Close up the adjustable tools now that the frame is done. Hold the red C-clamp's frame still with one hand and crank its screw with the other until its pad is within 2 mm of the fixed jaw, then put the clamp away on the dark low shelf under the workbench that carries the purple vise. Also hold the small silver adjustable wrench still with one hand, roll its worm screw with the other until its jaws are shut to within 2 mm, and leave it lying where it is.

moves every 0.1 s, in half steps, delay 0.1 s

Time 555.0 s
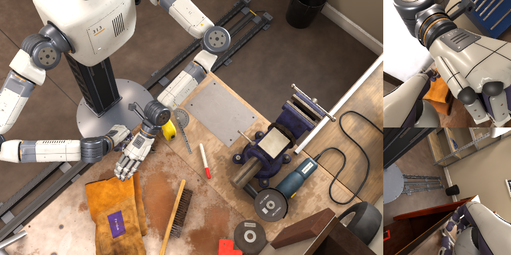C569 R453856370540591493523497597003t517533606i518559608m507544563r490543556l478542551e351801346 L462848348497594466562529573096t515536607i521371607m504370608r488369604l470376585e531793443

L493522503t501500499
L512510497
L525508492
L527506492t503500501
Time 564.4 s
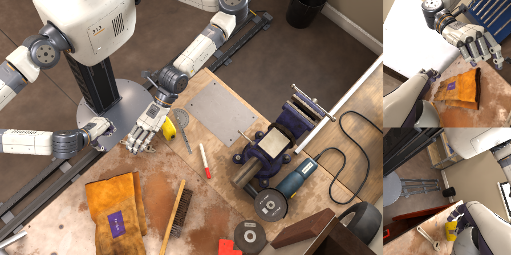C569 R440822363540591493523497597047t515505623i515589624m507544574r490540566l479539559e339779349 L475812361496594465562530572096t515536607i521371607m504370608r488369604l470376584e543763459

R500502500
hold
hold
hold
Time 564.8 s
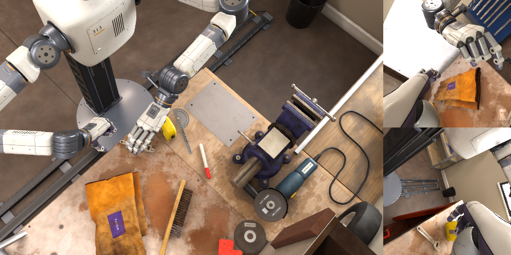C569 R441822363540591493523497597047t515504623i515589624m507544574r490540566l479539559e339779349 L475812361496594465562530572096t515536607i521371607m504370608r488369604l470376584e543763459

hold
hold
hold
hold
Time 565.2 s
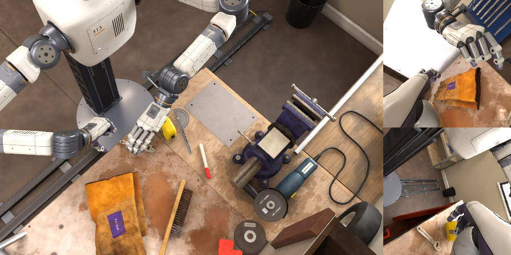C569 R441822363540591493523497597047t515504623i515589624m507544574r490540566l479539559e339779349 L475812361496594465562530572096t515536607i521371607m504370608r488369604l470376584e543763459

hold
hold
hold
hold
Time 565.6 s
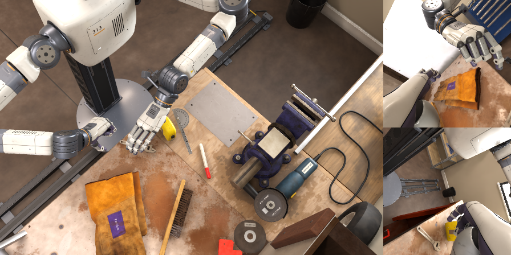C569 R441822363540591493523497597047t515504623i515589624m507544574r490540566l479539559e339779349 L475812361496594465562530572096t515536607i521371607m504370608r488369604l470376584e543763459

done
